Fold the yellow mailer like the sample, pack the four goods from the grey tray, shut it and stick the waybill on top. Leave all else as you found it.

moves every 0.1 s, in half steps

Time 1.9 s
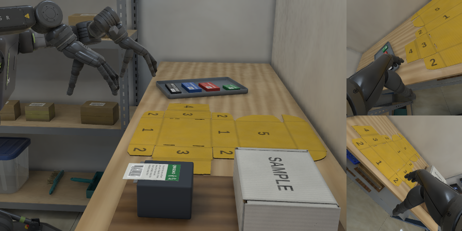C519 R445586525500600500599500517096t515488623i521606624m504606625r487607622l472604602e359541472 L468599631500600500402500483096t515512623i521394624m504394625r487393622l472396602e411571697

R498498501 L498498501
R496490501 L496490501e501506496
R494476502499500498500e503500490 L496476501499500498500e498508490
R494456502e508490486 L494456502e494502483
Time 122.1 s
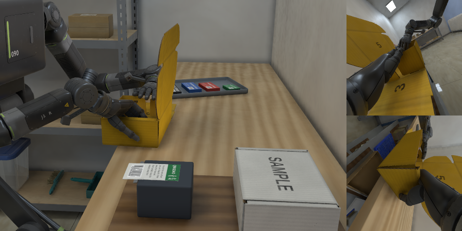C519 R474622536566575492517496598010t515533624i521557624m504559624r487558622l472558610e379601472 L474627602488578439497561579028t550395574i527356597m504347602r482355597l460377585e411618672

Rt502515495i500495498 Lt500501501
Rt502517495i500495499m500498500r501497499
Rt501515496r501498499 Lt500500501
R501502497t501507499i500498500r500499500 Lt500500501
R501498497t500499500i500501500m500501500r499500500l500501500 Lt499500501
Rl500501500
R504498499i500500499l499500500
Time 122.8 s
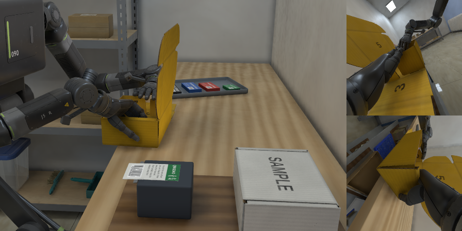C519 R474622536566575492516496599012t515531625i521557625m504559624r487558622l472559610e379601472 L474627602488578439497561579028t550395574i527356597m504347602r482355597l460377585e411618672

R503500497l500499500
R501502497
R501506497t500503499
R501508497500498500500
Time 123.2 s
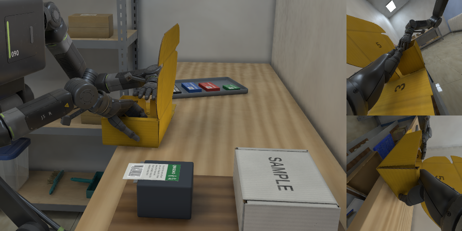C519 R474622536567574493516495599013t515531624i521558624m504559624r487558622l472558610e379601472 L474627602488578439497561579028t549394574i527356597m504347602r482355597l460377585e411618672

R501512496i499498500r501499499
R501514496t500503499
R501516496t500504499
R501518496t500504499i500498500
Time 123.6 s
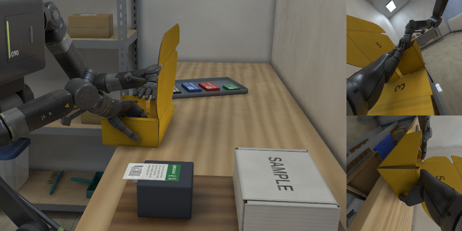C519 R474622536566575493516495599012t514531624i520556624m504559624r487558621l472558610e379601472 L474627602488578439497561579028t549394574i527356597m504347602r482355597l460377585e411618672

R500520494
R500520494t501504499
Rt501505499i500499499
R502520495t502505499 Ll499503504
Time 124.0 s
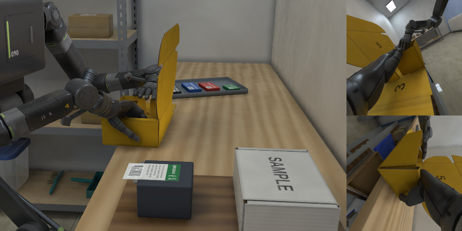C519 R474623536566575493516495599011t513531624i521556624m504559624r487558621l472558610e379601472 L474627602488578439497561579028t549394574i527356597m504347602r482355597l460377585e411618672

Rr499500501
Ri501499499
hold
Rt503506500 Lt499500500
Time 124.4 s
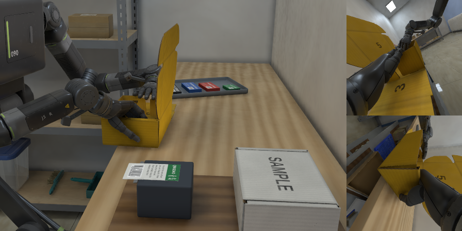C519 R474623536566575493516495599011t513532624i521556624m504559624r486558622l472558610e379601472 L474627602488578439497561579028t549395575i527356597m504347602r482355597l460376584e411618672

Rt503506499 L501510497504500505500l499505505
Rt504506499
R502520493
R502522493i499500501 L501510497l499503503
hold
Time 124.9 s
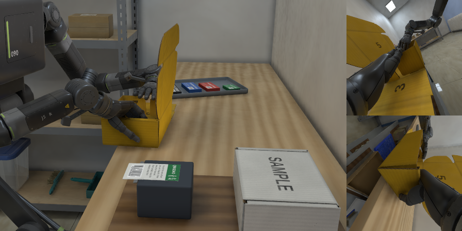C519 R474623536566575493516495599011t514532624i522556624m504559624r486558622l472558610e379601472 L474627602488579439497561579028t549394574i527356597m504347602r482355597l460378586e411618672

Rt503507498
Rr501500499
Rt504507498i500499499
L501510497l500503503
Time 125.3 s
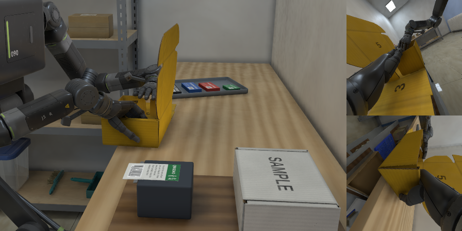C519 R474623536565575492517496599011t514532624i521557625m504559624r487558621l472558610e379601472 L474627602488579439497561579028t549394574i527356597m504347602r482355597l460377585e411618672

hold
Rt504506499i500500499m500501500r500501500l500501500
Rt504499499i500508500m500507500r500507500l500508500 Ll499503504
Rt504497499i500512501m500509501r500509500l500514499
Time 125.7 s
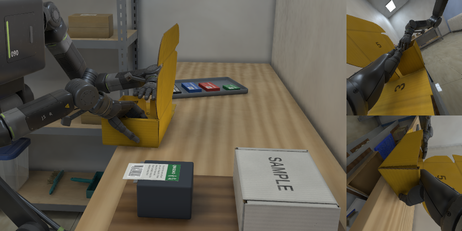C519 R474623536565575492517496599016t516531624i521561624m504563624r487562621l472563610e379601472 L474627602488579439497561579028t548394574i527356597m504347602r482355597l460377584e411618672

Rt503496499r500509500l501509499 Ll499503504
Rt501496500m500504501l500506499 Ll499503504
Rt498496501l500502500 Lt501500500l499503503
Rt497497501
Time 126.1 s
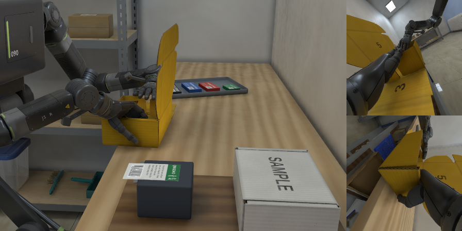C519 R474623536565576493516495599028t517526624i521569625m504568625r487569621l473571609e379601472 L474627602489579439497561579028t549394574i527356597m504347602r482355597l461376584e411618672

R502500493 Ll499505505
R502474493 Lt505501500l498505505
R502442495503496509500 Lt506501500l497504504
R497418499507496531500
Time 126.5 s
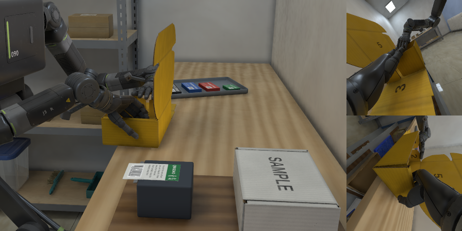C519 R474617535562578494515495599029t515525624i521569625m504568625r487569621l473572609e381599471 L474627601489579439498561579029t555396574i527356597m504347602r482355597l462377586e411618672

R496408506510496552500 Lt502501500
R494416513510496562500 Ll496503502
R500434536508496563500 Lt501500500l496503502
R509460565504498558500 Lt499500500l495503501
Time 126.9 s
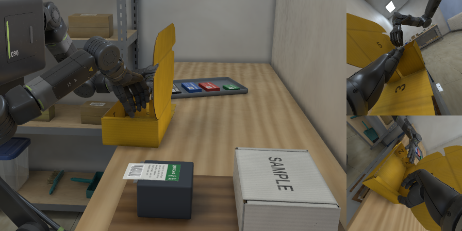C519 R471603540528596500515495599029t515525624i521569625m504568625r487569621l473572609e398588473 L474627601489579439498561579029t556396574i527356597m504347602r482355597l462377586e411618672

R516482590500498553500 Ll495503501
R519492598498500548500 Ll495503501
R514496574500500534500 Ll495502500
R507500538500500517500 Lt502500500l495502499
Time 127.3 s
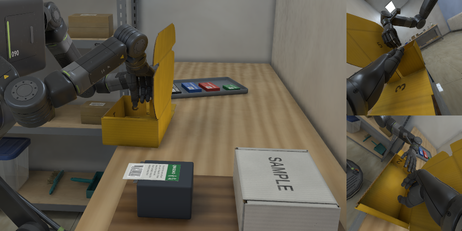C519 R473602556501600500515500599029t515525624i521569625m504568625r487569621l473572609e415583488 L474627602489578439498561579029t555396574i527356597m504347602r482355597l461377585e411618672

Ll495501498
Lt501500500l496501498
Lt500501501l498501499
Ll499501500
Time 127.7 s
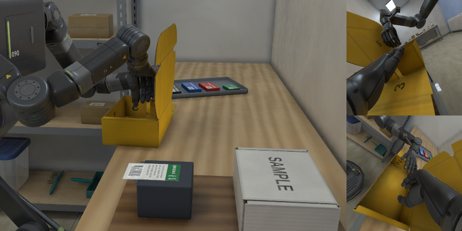C519 R473602556500600500515500599029t515525624i521569625m504568625r487569621l473572609e416583489 L474628601487579440496560580029t555395573i527356597m504347602r482355597l457377583e411618672

Lt500501502
Lt499501502l500501501
Lt499501503
Rt500496500i500504500m500505500r500504500l500504500 L498498505t500501502l501501502
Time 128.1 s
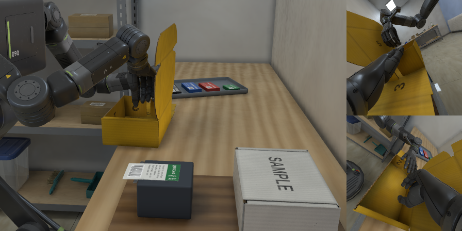C519 R473602556500600500515500599029t515525624i521569625m504568625r487569621l473572609e416583489 L474628601487579440496560580029t555396574i527356597m504347602r482355597l458378583e411618672

Rt500490500i500510500m500510500r500510500l500509500 L495476521504498501500t501501502
Rt500485500i500515500m500515500r500513500l500511500 L491456546510494498500l501501503
Rt500487500i500513500m500513500r500513500l500510500 L485442576521488494500t501501500l502500502
R490502508501500504500 L479444599531484493500t500500499l502501502
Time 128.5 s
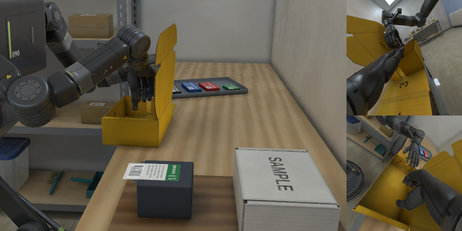C519 R473602556500600500515500599059t515510624i521584625m504584625r487584621l473584609e416583489 L473621612491584447493553585030t556397575i527356597m504347602r482355597l460378585e409614679

R473514536503500514500 L477446613538480493500l501500501
R454530561505500524500l500502500 L478448615540480492500t500499499l500499499
R447544575505500530500t500499500 L479448616541478491500
R450556567503500526500l500502500 L480454603537482491500
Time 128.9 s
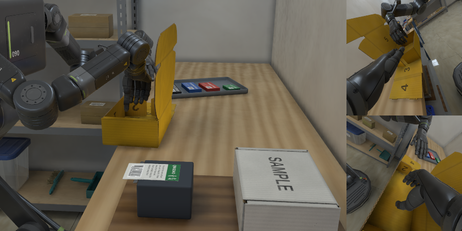C519 R465608567485599502515500599063t515508624i521585625m504586625r487586621l472587609e417587494 L469612635502595470483530594029t556396574i527356597m504347602r482355597l460378585e402603696

R465576549502500516500 L487472562523488494500
R472586529503500508500 Lt501500500
R472572517 L498498501
R466548511
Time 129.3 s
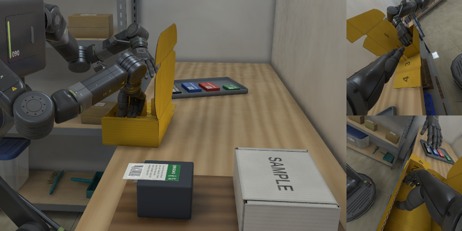C519 R459622573479598503515500599063t515508624i521586625m504586625r487586621l473588609e414595497 L468609641505597476480524595030t557396574i527356597m504347602r482355597l460377585e399599700

R462522507 L499498498
R471510498499500496500 Lt498500500
R502500476498498490500
R536500453496496484500i500500501 Lt499500500
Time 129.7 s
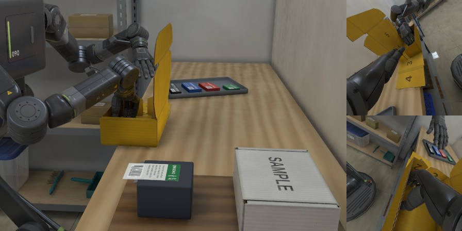C519 R456624571483599503514500599063t515508624i521586625m504586625r487586621l473588609e410597495 L468609641505597476480524595031t558397574i527356597m504347602r482355597l460377585e399599700

R556498439497496480500 Lt498499500
R560500437498494477500 Lt500499500
R557504441498496477500 Lt498499500
R548510450498496482500 Lt501500500
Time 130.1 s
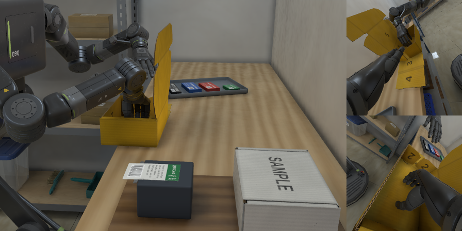C519 R468625560497600501511500599063t515508624i521586626m504586625r487586621l473588609e410594491 L469609641505597476480524595029t556396574i527356597m504347602r482355597l460377585e399599700

R527522469 Lt499500500
R510526488
R499522496499500498500
Ri500500499m499500500
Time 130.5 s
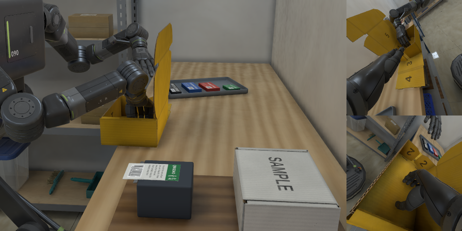C519 R471626558501600501510499599063t515507624i521585626m504585625r487586621l473588609e410594491 L468609641505597476480524595029t555396574i527356597m504347602r482355597l460377585e399599700

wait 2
Rt499501501m499500501
hold
Rt499502500
Rt499502500
Ri500500501
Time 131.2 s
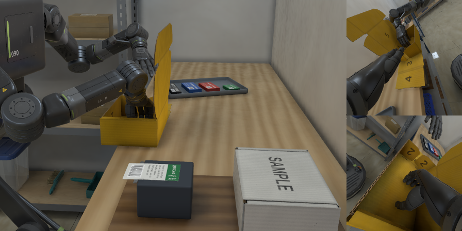C519 R471626558501600500510500599064t515507624i521586625m504585625r487586621l473588609e410594491 L468609641505597476480524595029t555396574i527356597m504347602r482355597l460377585e399599700

Rm499501501 L507500495
hold
Rm499501501
Rt499502500i499499500
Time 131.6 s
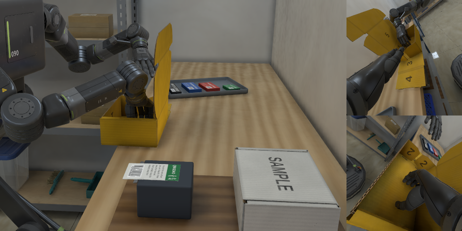C519 R471626558501600501510499599063t515507624i521586626m504585625r487586621l473588609e410594491 L469609640505597476480524595029t555396574i527356597m504347602r482355597l460377585e399599700

hold
Rt498503500
L505508492514504503500
L510526481536510506500
Rm500501501 L517540470555514510500
L517546460561514510500e601458486
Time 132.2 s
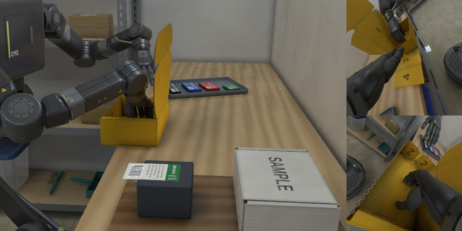C519 R471626558501600501510499599063t515507624i521586625m503585625r487586621l473588609e410594490 L470614638501600495485505599029t555396574i527356597m504347602r482355597l460377585e408592702

L514534446554512508500e600488459
L507516427537508503500e588516438
Rm500501501 L501502415522502503500
Rt498504501 L498498413513496500500
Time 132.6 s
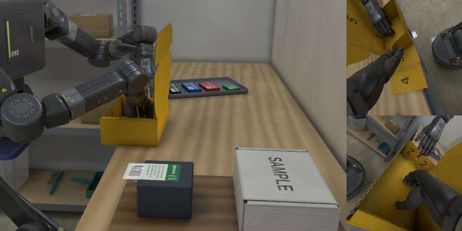C519 R471626558501600501510499599063t515507624i521586625m504586625r487586621l473588609e410594491 L471618628497597523490477597029t555396574i527356597m504347602r482355597l460377585e425593693

Ri500499500 L495498417506490500500
L493498422503484501500
Rm500501501 L492498426501474502500
Rt499503500i500498500m500499500 L495498429500464500500i499500500
